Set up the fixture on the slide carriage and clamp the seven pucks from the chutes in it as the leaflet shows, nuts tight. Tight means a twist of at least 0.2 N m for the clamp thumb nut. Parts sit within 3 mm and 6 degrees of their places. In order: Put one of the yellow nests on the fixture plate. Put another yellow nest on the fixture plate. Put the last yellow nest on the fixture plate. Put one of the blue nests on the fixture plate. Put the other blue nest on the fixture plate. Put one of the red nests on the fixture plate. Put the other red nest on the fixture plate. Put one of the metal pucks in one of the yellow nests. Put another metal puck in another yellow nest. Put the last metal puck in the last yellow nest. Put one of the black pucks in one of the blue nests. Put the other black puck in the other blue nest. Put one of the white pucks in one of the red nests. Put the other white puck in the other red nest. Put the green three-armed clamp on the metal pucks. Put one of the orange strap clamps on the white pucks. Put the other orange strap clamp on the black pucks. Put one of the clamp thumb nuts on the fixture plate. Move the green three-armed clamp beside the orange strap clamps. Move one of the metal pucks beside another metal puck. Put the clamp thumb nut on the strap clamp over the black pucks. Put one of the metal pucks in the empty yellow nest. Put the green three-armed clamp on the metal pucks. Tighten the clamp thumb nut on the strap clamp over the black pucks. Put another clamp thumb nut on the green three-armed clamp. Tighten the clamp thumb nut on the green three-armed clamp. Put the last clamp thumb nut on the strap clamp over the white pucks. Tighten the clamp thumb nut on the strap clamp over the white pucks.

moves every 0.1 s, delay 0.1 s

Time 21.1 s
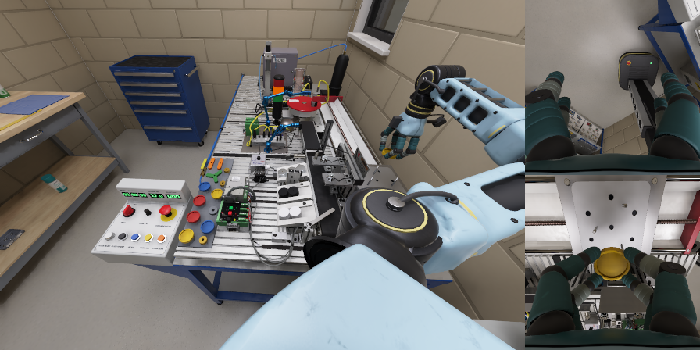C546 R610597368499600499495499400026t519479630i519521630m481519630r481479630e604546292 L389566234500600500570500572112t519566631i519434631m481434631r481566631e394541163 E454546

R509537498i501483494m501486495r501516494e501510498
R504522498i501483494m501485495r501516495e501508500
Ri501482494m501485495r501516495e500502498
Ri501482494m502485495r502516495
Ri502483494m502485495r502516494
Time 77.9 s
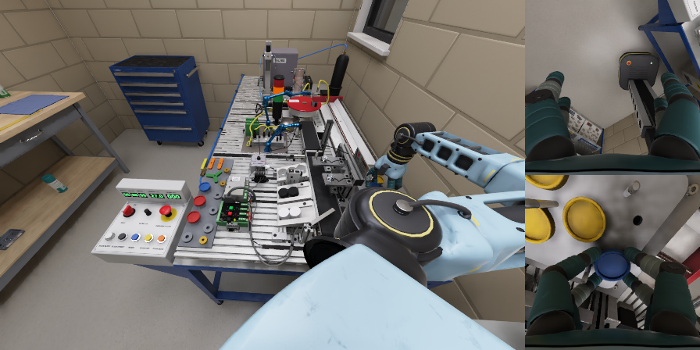C546 R605623355500600499546499411026t519480630i519521631m481521631r481479631e606552281 L389566234500600500569500572112t519566631i519434631m481434631r481566631e394541163 E454546

R500506499
R500505499
R500504499
Rt499509498i500486496m500487496r500513496
Rt499510497i500484495m500485495r500515495
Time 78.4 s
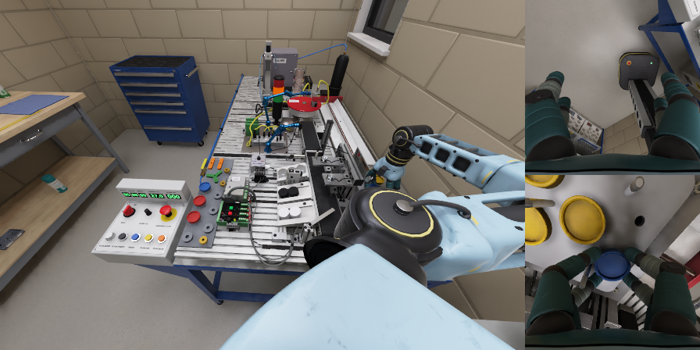C546 R605625356500600500546500411026t519480630i519521631m481521631r481479631e606553282 L389567234500600500570500572112t519566631i519434631m481434631r481566631e394541164 E454546

Rt499511497i500482494m500483494r500517494
R500500500
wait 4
R501499499t500506498i500491497m500491497r500509497
R501498499t500501500i500501500m500501500r500501500
R500497499t500498500i500502500m500502500r500498500
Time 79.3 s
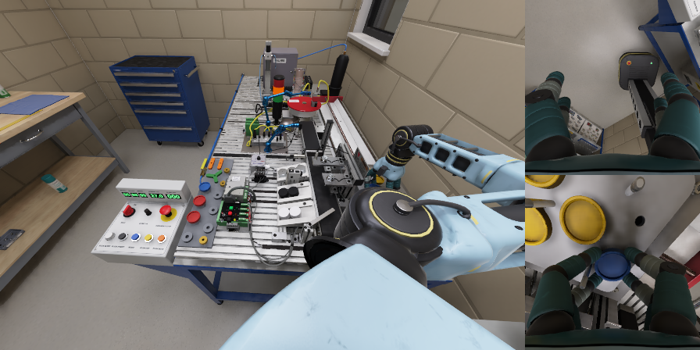C546 R605625355500600500546499411027t519480630i519523631m481522631r481479630e606552281 L389566234500600500570500572112t519566631i519434631m481434631r481566631e394541163 E454546

R500495499t500496500i500503500m500504500r500496500
R500487499t500496500i500503500
R500476499i500502500
R500459499r500498500
R500445499t499498500m500501500e500490495
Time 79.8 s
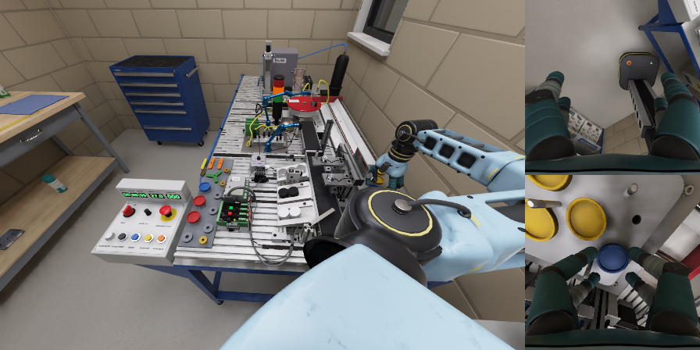C546 R605617355500600500546500411035t519475631i519526631m481526631r481475631e606550280 L389566234500600500569500572112t519566631i519434631m481434631r481566631e394541163 E454546

R499435499m500501500
R498431500t499496500i500503500m500504500r500496500
R491432503500501500500
R480437508
R463452516500503501500e496489524
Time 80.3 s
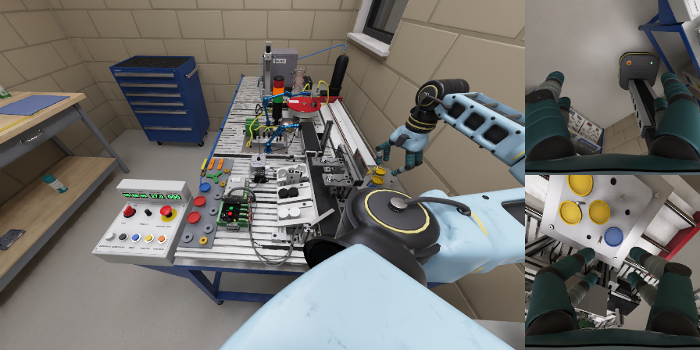C546 R602591357501600500545500411041t518471631i519529631m481529631r481471631e605544281 L389567234500600500570500572112t519566631i519434631m481434631r481566631e394541163 E454546

R449470522499505501500e495495532
R439486525499507501500e493498538
R434496526500507500500e491499541
R432503522500507500500e490501539
R431506517500506501500e488503539
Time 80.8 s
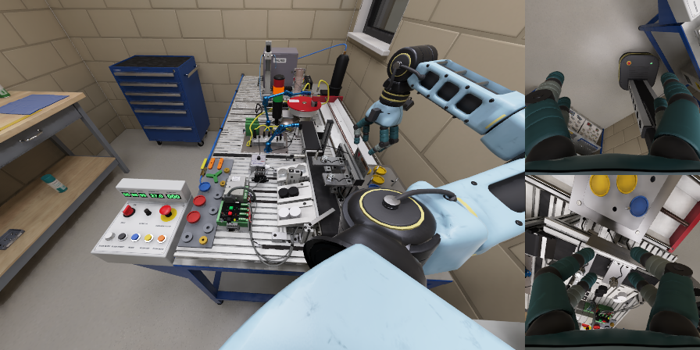C546 R578583366501600500537499407042t518471631i519529631m481529631r481471631e603542296 L389566234500600500570500572112t519566631i519434631m481434631r481566631e394541163 E454546

R430510511500506501500e487505537
R429512506501506501500
R429514502501507501500
R430515499501507501500
R430516497500507501500
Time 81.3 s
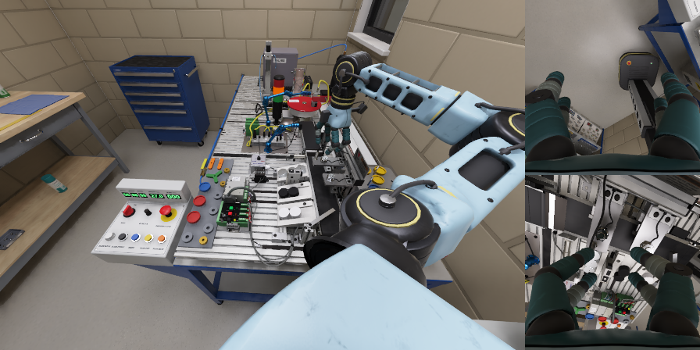C546 R548588370501600500528500404042t518471631i519529631m481529631r481471631e596544312 L389567233500600500570500572112t519566631i519434631m481434631r481566631e394541163 E454546

R430515497500506501500
R430515497500506501500
R430514497500506501500
R429513497500506501500
R429512497500506501500
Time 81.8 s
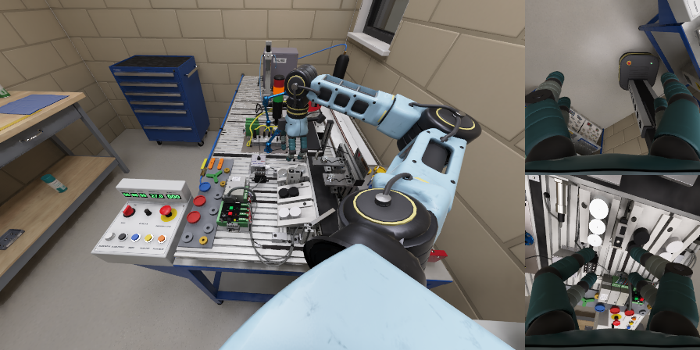C546 R519594369501600499519499402042t518471631i519529631m481529631r481471631e582551329 L389567233500600500570500572112t519566631i519434631m481434631r481566631e394541163 E454546

R429511497501507501500
R429511497501507501500
R429510497501506501500e440517526
R429509497501506501500
R429509497501506501500
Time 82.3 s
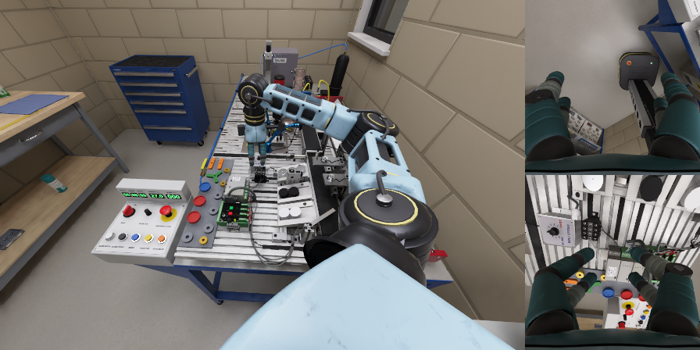C546 R489599368501600499510499400042t518471631i519529631m481530631r481471631e558560341 L389567233500600500570500572112t519566631i519434631m481434631r481566631e395541163 E454546

R429509498501506501500
R430510498501506501500
R430510498501507501500
R431513497501507501500
R434517498501507501500
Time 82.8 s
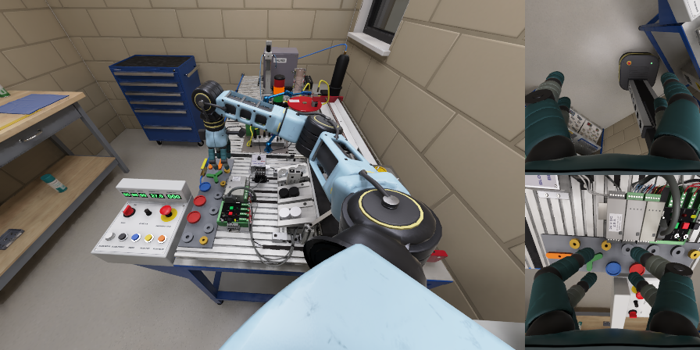C546 R459604368501600499500499400042t518471631i519529631m481530631r481471631e529563344 L389567233500600500570500572112t519566631i519434631m481434631r481566631e395541163 E454546

R445530498
R458540499502503501500
R476542499502502501500
R489535500
R498523501
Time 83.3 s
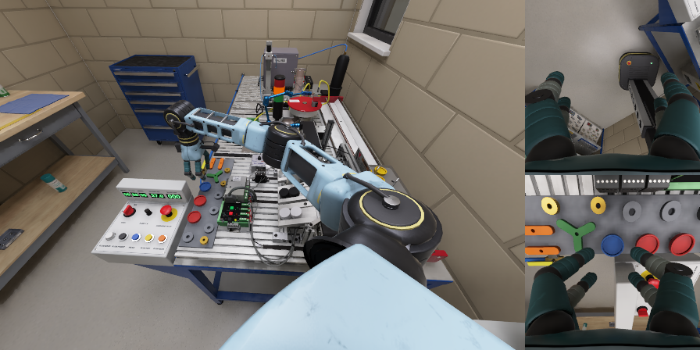C546 R442618367501600499495499400042t518471631i519529631m481530631r481471631e513567338 L390567233500600500570500572112t519566631i519434631m481434631r481566631e395541163 E454546

hold
hold
hold
hold
hold
hold
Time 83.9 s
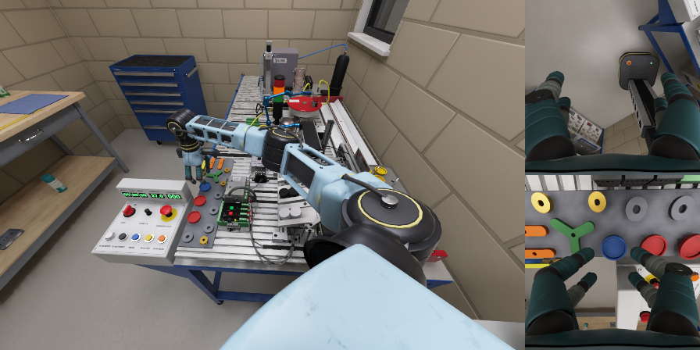C546 R441621367500600500495500400042t518471631i519529631m481530631r481471631e513568338 L390567233500600500569500572112t519566631i519434631m481434631r481566631e395541163 E454546

R503499500
hold
R503500500
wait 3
R501507499
R501515498
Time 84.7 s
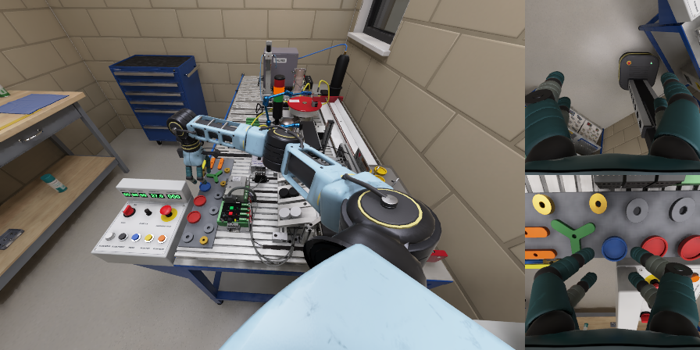C546 R442621367500600500495500400042t518471631i519529631m481530631r481471631e513568338 L390567233500600500570500572112t519566631i519434631m481434631r481566631e395541163 E454546

R501524497
R500529497
R501529498
R501524499
R502515499
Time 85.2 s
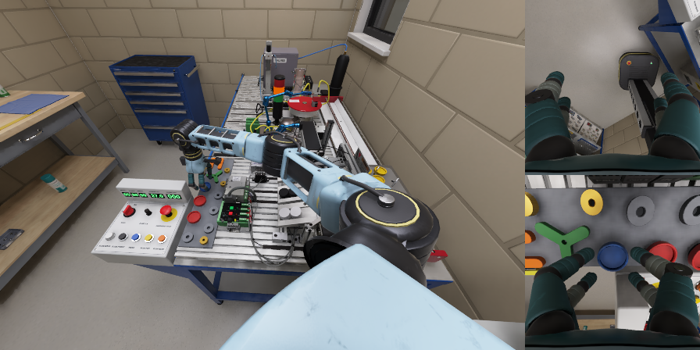C546 R442632367500600500495500400042t518471631i519529631m481530631r481471631e512572337 L390567233500600500570500572112t519566631i519434631m481434631r481566631e395541163 E454546

hold
hold
Rt500505500i500494500m500495500r500505500
Rt500511500i500488500m500489500r500511500
Rt500511500i500488500m500489500r500511500
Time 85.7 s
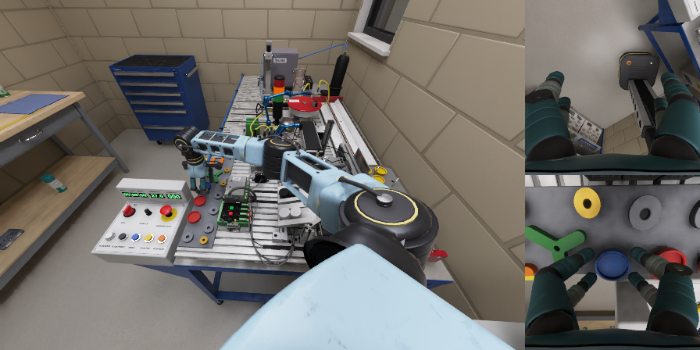C546 R442635366500600500495500400037t518473631i519527631m481528631r481473631e512573336 L390567233500600500570500572112t519566631i519434631m481434631r481566631e395541163 E454546

Rt500504500i500496500m500495500r500505500
Rt500502499i500493498m500494498r500506498
Rt500507497i500486494m500486495r500513495
Rt500511496i500481492m500481493r500518493
Rm500483494
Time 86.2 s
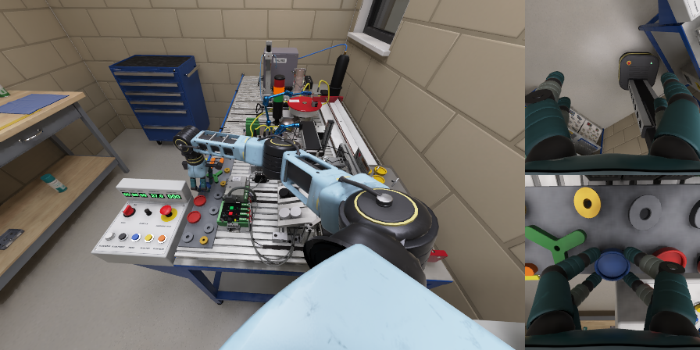C546 R442635366500600500495500400026t519479630i519521631m481522630r481478630e512573336 L390567233500600500570500572112t519566631i519434631m481434631r481566631e395541163 E454546

Ri500483494
Ri500484494
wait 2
R501489500
R501476500
R502458500
R505446499
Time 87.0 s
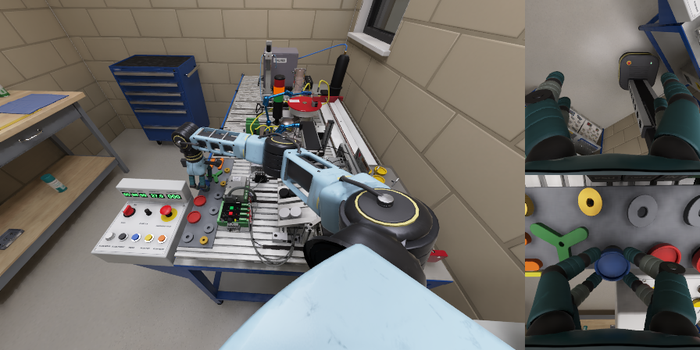C546 R442628367500600500495500400025t519479630i519520630m481521630r481478630e513571338 L390567233500600500570500572112t519566631i519434631m481434631r481566631e395541163 E454546

R514438499500499500500
R526439500500498500500
R543449501500496499500
R557462501499494499500
R566474501499493499500
